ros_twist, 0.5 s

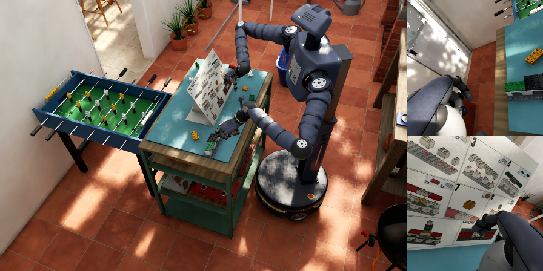R 415 -243 1029, 0 1 -100, 46 -89 0, 76, tips 15 1 124, 24 92 126, 6 92 125, -10 40 66, -21 39 60. L 520 222 1104, 0 0 -100, -100 0 0, 35, tips 15 -12 111, 15 -81 112, 6 -43 74, -10 -40 66, -21 -39 59. Base. Camera 702 1341 2437, -3 -65 -76, -99 13 -7

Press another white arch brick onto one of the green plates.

right_twist: {linear: {x: -0.151, y: -0.230, z: -0.025}, angular: {x: 0.00, y: -0.01, z: -0.37}}
right_gripper: {position: 0.076}
right_thumb: {thumb_x: 0.000, thumb_y: 0.000, thumb_z: 0.000}
right_index: {index_x: 0.000, index_y: 0.000, index_z: 0.000}
right_middle: {middle_x: 0.000, middle_y: 0.000, middle_z: 0.000}
right_ring: {ring_x: 0.000, ring_y: 0.000, ring_z: 0.000}
right_little: {little_x: 0.000, little_y: 0.000, little_z: 0.000}
left_twist: {linear: {x: 0.000, y: -0.001, z: 0.000}, angular: {x: 0.00, y: 0.00, z: 0.00}}
left_gripper: {position: 0.036}
left_thumb: {thumb_x: 0.000, thumb_y: 0.000, thumb_z: 0.000}
left_index: {index_x: 0.000, index_y: 0.000, index_z: 0.000}
left_middle: {middle_x: 0.000, middle_y: 0.000, middle_z: 0.000}
left_ring: {ring_x: 0.000, ring_y: 0.000, ring_z: 0.000}
left_little: {little_x: 0.000, little_y: 0.000, little_z: 0.000}
cmd_vel: {linear: {x: 0.000, y: 0.000}, angular: {z: 0.000}}
